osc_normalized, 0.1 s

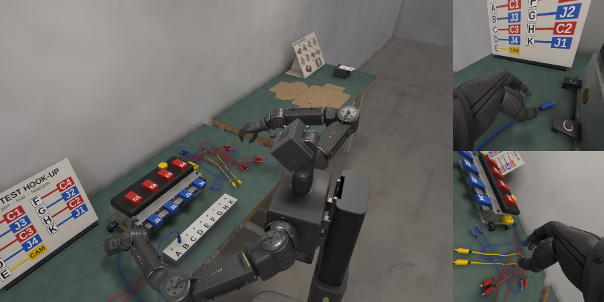R 381 -430 238, 30 -12 -95, 92 29 26, 25, tips 12 20 104, 18 58 106, 3 58 106, -10 59 102, -23 60 92. L 702 207 55, 30 -47 -83, -85 -53 0, 15, tips 12 -20 104, 13 -59 105, 5 -36 62, -8 -34 55, -18 -33 50. Base. Camera -24 873 1137, 30 -76 -58, -93 -37 1

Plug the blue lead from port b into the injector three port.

[0.000, 0.000, 0.000, 0.000, 0.000, 0.000, 0.36, 0.000, 0.000, 0.000, 0.000, 0.000, 0.000, 0.000, 0.000, 0.000, 0.000, 0.000, 0.000, 0.000, 0.000, 0.000, 0.019, -0.026, -0.030, -0.009, -0.009, 0.001, 0.62, 0.000, 0.000, 0.000, 0.000, 0.000, 0.000, 0.000, 0.000, 0.000, 0.000, 0.000, 0.000, 0.000, 0.000, 0.000, 0.000, 0.000, 0.000]
